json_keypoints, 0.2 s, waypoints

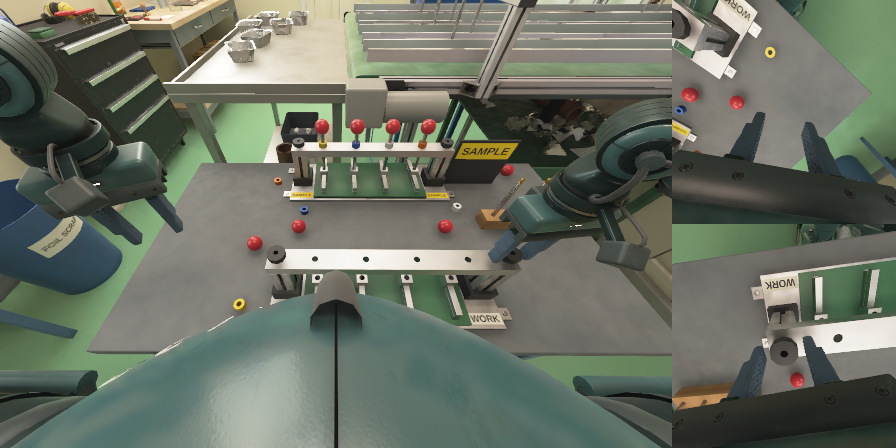R 302 -298 150, 0 0 -100, -10 99 0, 45. L 308 272 211, 0 1 -100, -42 91 1, 45. Base. Head 0 52. Camera 105 0 478, 62 0 -78, 0 -100 0
{"right": {"points": [302.5, -298.4, 270.3, 305.7, -331.0, 150.3, 298.9, -265.9, 150.2]}, "left": {"points": [307.7, 270.6, 330.6, 294.1, 301.5, 210.9, 321.3, 242.0, 210.4]}, "base": [0.0, 0.0, 0.000], "head": [0.000, 0.899]}

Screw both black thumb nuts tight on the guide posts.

{"right": {"points": [302.3, -298.3, 270.4, 319.4, -326.4, 150.4, 284.8, -270.7, 150.3]}, "left": {"points": [306.1, 210.6, 319.3, 284.7, 235.5, 199.4, 327.1, 185.8, 199.3]}, "base": [-0.1, -0.1, 0.000]}
